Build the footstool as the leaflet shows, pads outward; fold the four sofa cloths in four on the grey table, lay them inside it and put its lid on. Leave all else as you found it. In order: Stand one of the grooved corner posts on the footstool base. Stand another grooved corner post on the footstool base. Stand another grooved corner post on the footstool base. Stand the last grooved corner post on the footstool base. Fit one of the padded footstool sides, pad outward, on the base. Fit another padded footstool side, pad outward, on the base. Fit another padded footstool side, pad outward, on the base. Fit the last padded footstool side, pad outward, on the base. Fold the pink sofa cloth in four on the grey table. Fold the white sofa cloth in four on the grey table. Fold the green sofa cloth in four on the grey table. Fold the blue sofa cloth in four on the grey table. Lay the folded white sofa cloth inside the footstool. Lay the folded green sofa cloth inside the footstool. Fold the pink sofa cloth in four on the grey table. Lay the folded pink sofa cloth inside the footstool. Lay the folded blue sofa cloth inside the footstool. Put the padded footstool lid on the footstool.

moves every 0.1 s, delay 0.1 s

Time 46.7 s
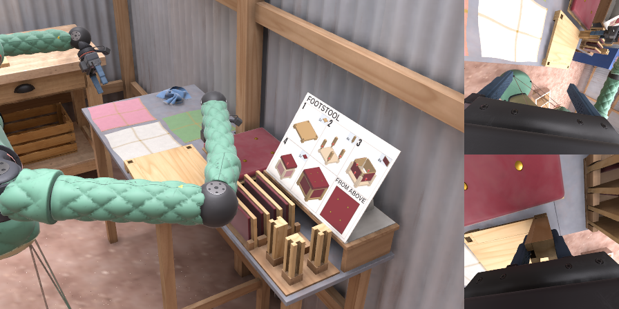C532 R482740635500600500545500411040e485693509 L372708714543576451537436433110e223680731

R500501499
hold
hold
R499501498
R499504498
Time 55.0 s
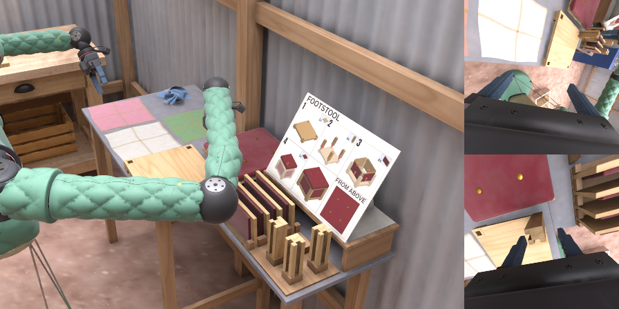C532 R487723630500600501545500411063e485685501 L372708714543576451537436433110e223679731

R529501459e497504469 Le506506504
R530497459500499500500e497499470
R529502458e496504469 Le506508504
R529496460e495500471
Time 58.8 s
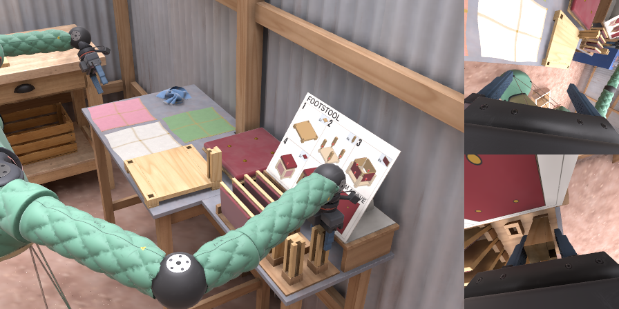C532 R561742530500600501548501412051e468690443 L372708714543576451537436433110e223680731

hold
hold
hold
R499498500500500500460
R499499500500500500460
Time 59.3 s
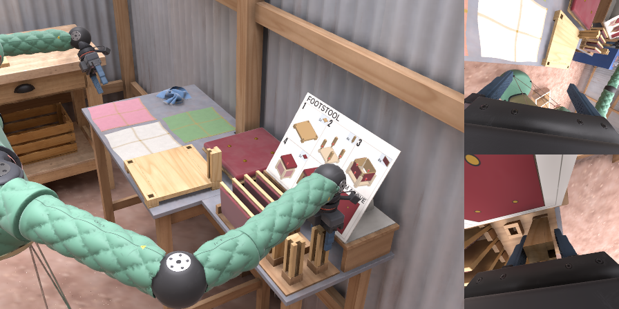C532 R561742530500600501548501412051e468690443 L372708714543576451537436433110e223680731

R499499499500500500460
R499499499500500500460
R499498499500500500490
R499498499500500500490
R500498500500500500490
hold
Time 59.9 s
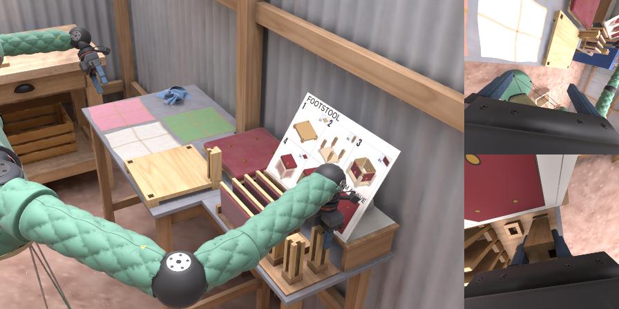C532 R561742530500600500548501412040e468690443 L372708714543576451537436433110e223680731

hold
R499499499
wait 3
R499494499
R499488499
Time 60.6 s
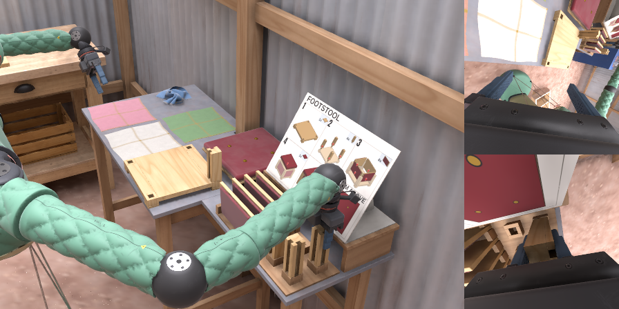C532 R561742530500600500548501412040e468690443 L372708714543576451537436433110e223680731

R499481499
R499476499
R499470499
R499464500
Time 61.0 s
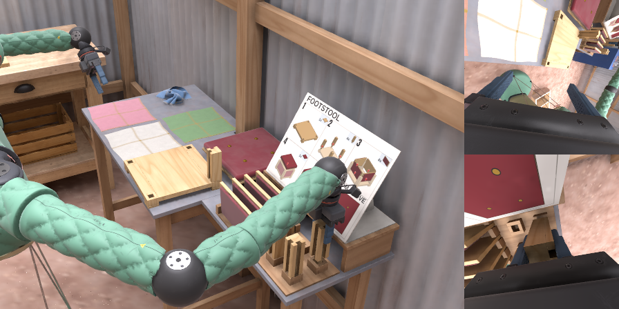C532 R561734530500600500548501412040e469688443 L372708714543576451537436433110e223680731

R499459500e505485508
R499455500
R496454504
R491462511
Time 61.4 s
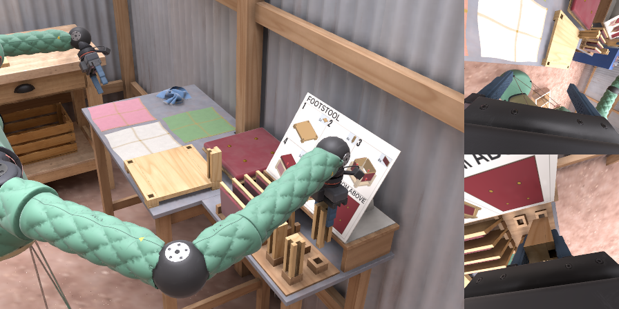C532 R561717531500600501548501412040e470682445 L372708714543576451537436433110e223681731

R485471520
R480480527
R476486533
R473490538500501500500e508496517
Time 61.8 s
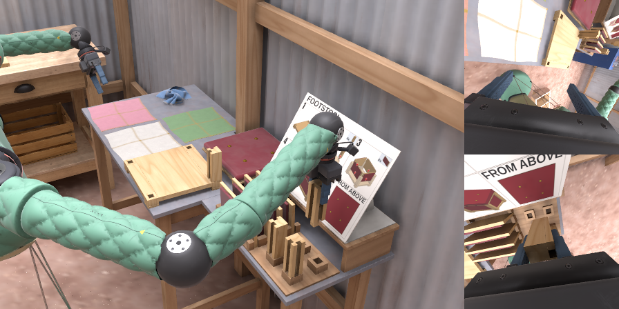C532 R554706540500600500548500412040e472679449 L372708714543576451537436433110e223681731

R472493539e508496518
R471493539
R471494539
R472492539500501500500
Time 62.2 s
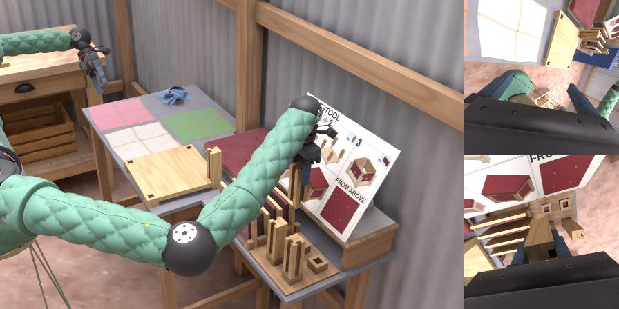C532 R542703557500600500547500412040e475678455 L372708714543576451537436433110e223680731

R471493539e510496526
R472492538 Le506500503
R472492538501501501500
R472492539
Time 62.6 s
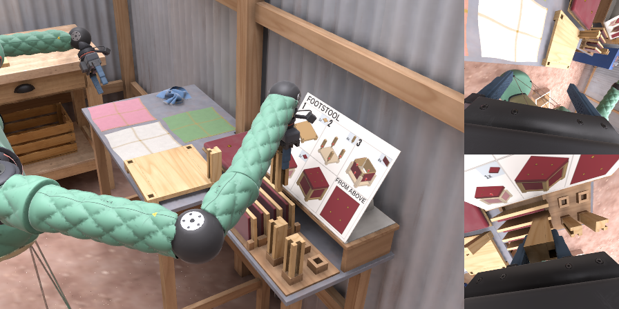C532 R530700575500600500546500411040e478675465 L372708714543576451537436433110e222680731

R472495538
R473493538
R471493539500501500500
R471494539
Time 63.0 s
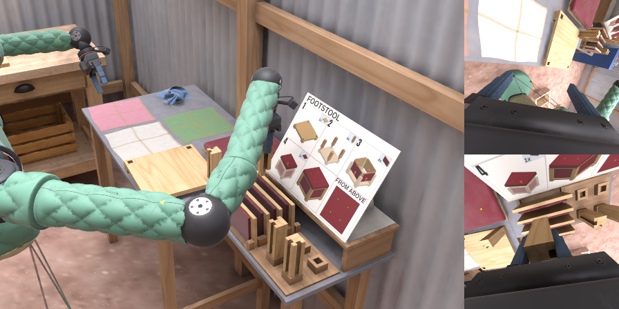C532 R518698592500600500546500411040e481675477 L372708714543576451537436433110e223680731

R472495538e507494536
R472497538e504482531
R472498538e504484534
R470498539e504490537
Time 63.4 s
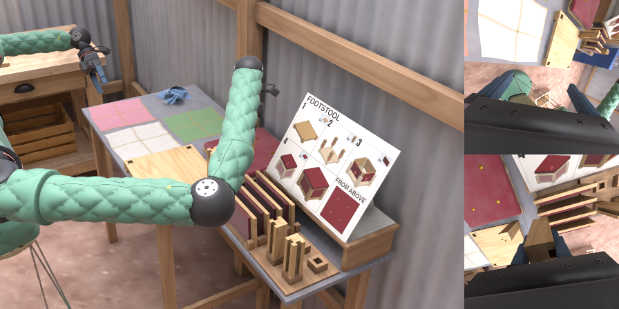C532 R506697609500600500545500411040e483669490 L372708714543576451537436433110e223681731

R471498539
R472498538
R472499538
R471499539
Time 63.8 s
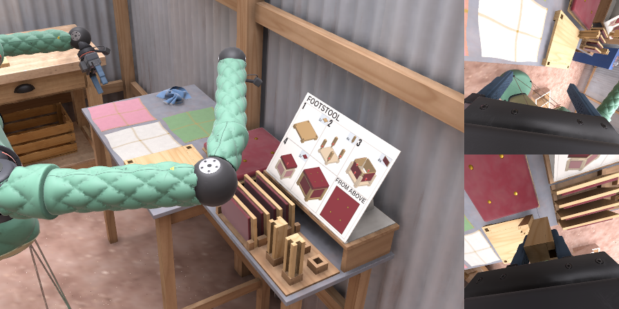C532 R494697627500600500545500411040e485668505 L372708714543576451537436433110e223680731

R472498538e499497543
R472498538e498497543
R471498538e496497545
R472500538
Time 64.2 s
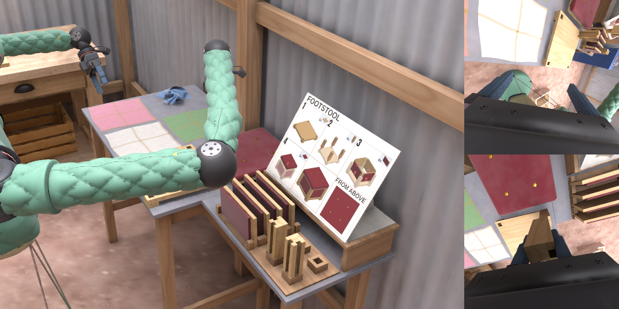C532 R482697644500600500545500411040e484666522 L372708714543576451537436433110e223680731

R473503539
R474505539
R475512537
R477515536e491507541
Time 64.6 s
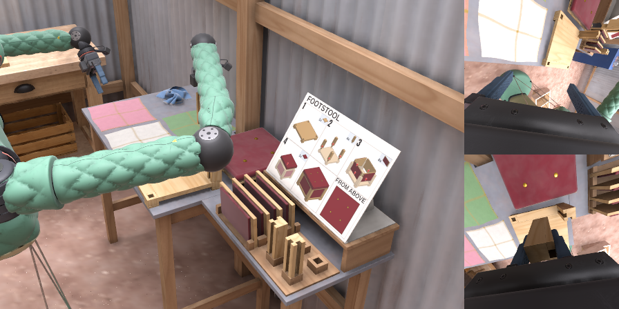C532 R471700661500600499545500411040e481667539 L372708714543576451537436433110e223681732

R478518536e489506543
R480518535
R481518531
R483514527
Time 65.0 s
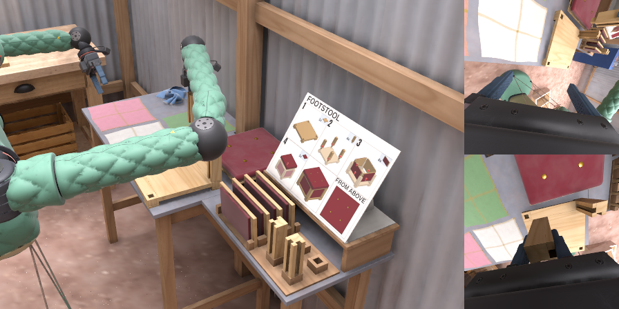C532 R461708677500600499545500411040e477670554 L372708714543576451537436433110e223681732

R486512522
R489509518
R492505512
R494503508
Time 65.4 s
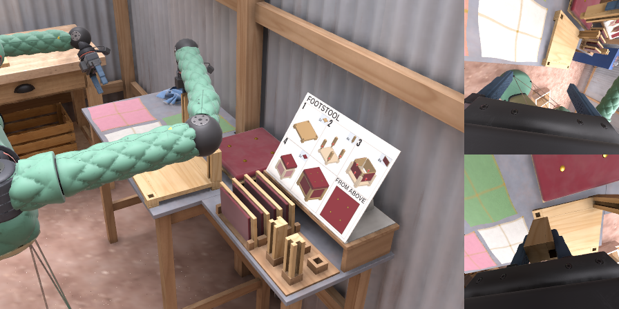C532 R456714687500600500545500411040e474673562 L372708714543576451537436433110e223681732

R497501503
hold
hold
hold
R499498499
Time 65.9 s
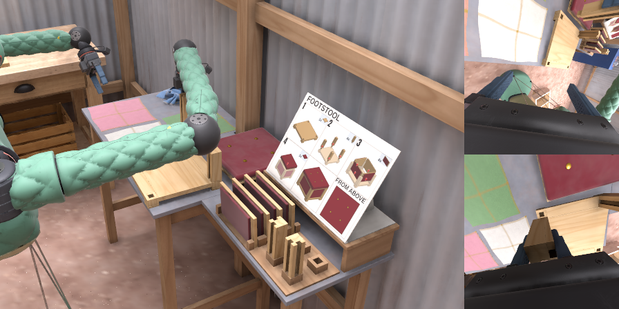C532 R455715689500600500545500411040e473673564 L372708714543576451537436433110e223681732

hold
hold
R499498498
hold
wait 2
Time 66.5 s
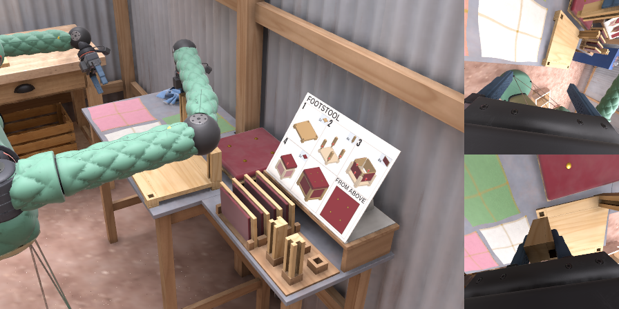C532 R455715689500600500545500411040e473673564 L372708714543576451537436433110e223681732

R500501499
R500504499e498503505
R500509498e498505506
R500513498
R500519498
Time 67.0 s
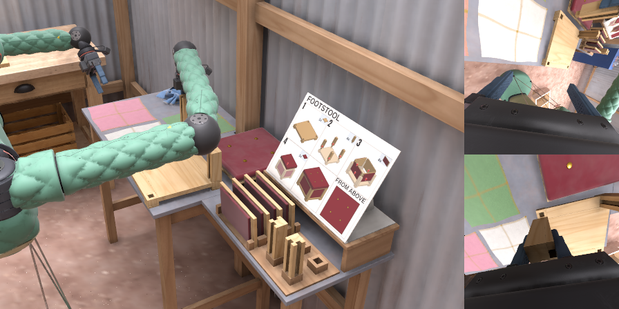C532 R455718689500600500545500411040e474675563 L372708714543576451537436433110e223680731

R500519499
R500521499
R500521499
R500518498
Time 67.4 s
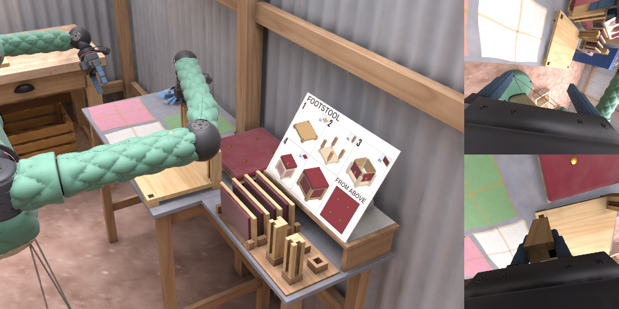C532 R455727689500600500545500411040e474680563 L372708714543576451537436433110e223680732

R500515498e498509505
R500510498
R500506499
R500502499
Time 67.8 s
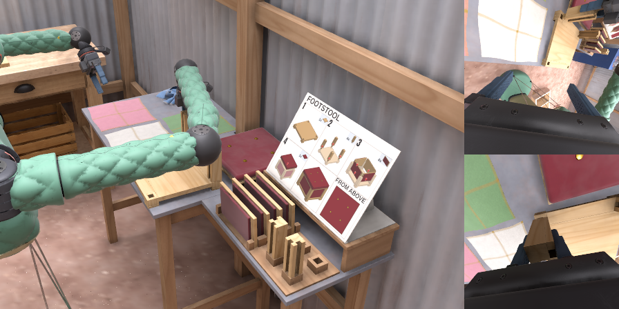C532 R456734689500600500545500411040e474683563 L372708714543576451537436433110e223680731

hold
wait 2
R500499498
R500500498501500499500
R499501499
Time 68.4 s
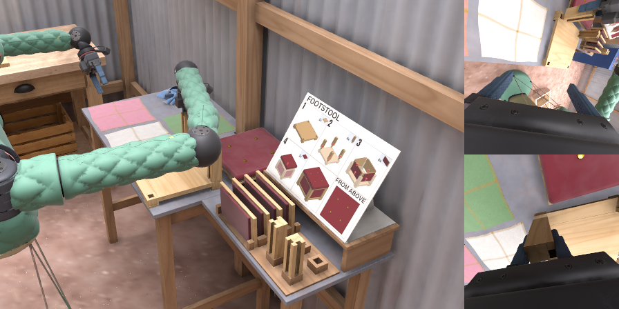C532 R456735689500600500545500411040e474683563 L372708714543576451537436433110e223680731

R499502499
R499503499
R500504498
R500504498
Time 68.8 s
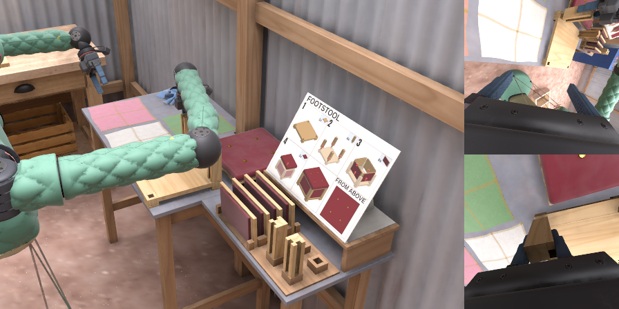C532 R456737689501600501545500411040e474684563 L372708714543576451537436433110e223680731

R500504498
R499504499
R499504499
R500504499
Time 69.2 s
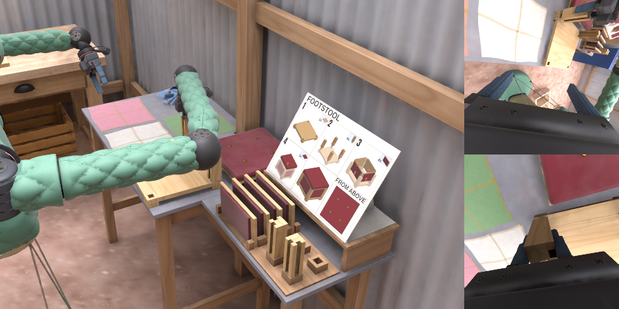C532 R456739689501600501545500411040e474686563 L372708714543576451537436433110e223680731

R500504498
R500504498
R500503498
R500504499
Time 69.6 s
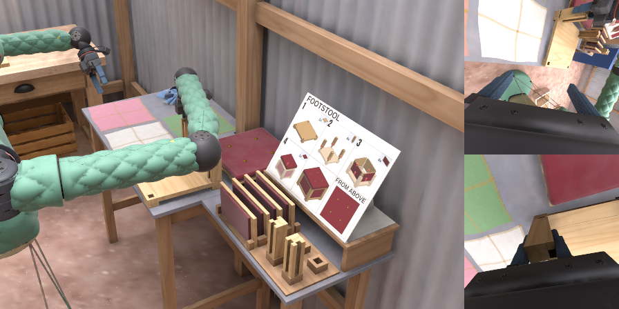C532 R456741689500600501545501411040e474687562 L372708714543576451537436433110e223680731

R499504499
R499504499
R499506498
hold
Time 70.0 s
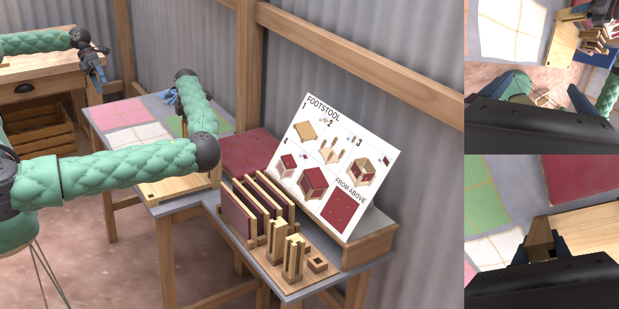C532 R456742689501600501545500411040e474687563 L372708714543576451537436433110e223680732

hold
R500499499
hold
hold
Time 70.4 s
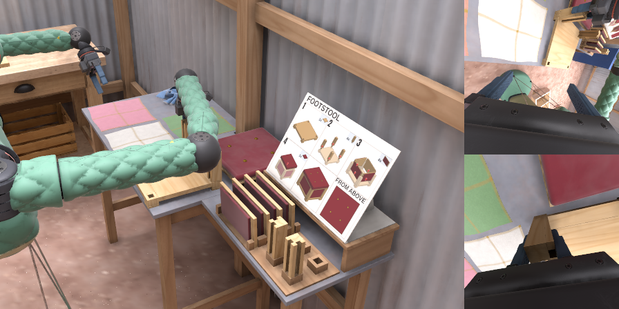C532 R456742689500600500545500411040e474688563 L372708714543576451537436433110e223680732

hold
hold
hold
R499499498500500500522
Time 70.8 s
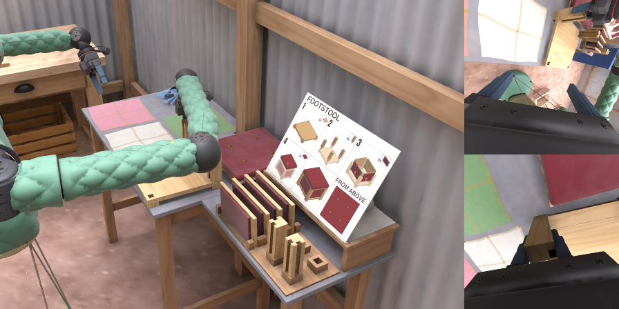C532 R456742689501600501545500411040e474688563 L372708714543576451537436433110e223680732

hold
hold
hold
hold
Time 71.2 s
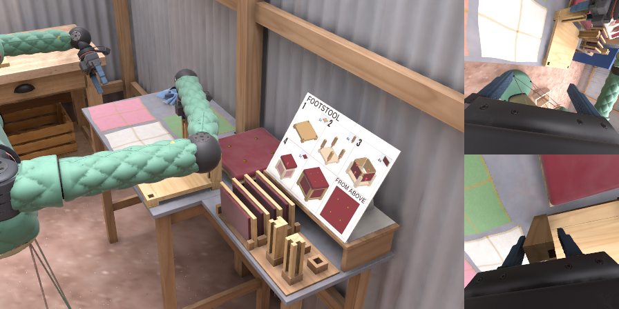C532 R456742689501600500545500411062e474688563 L372708714543576451537436433110e223680731

hold
R500494499
R500488499
R500482499
R499477499
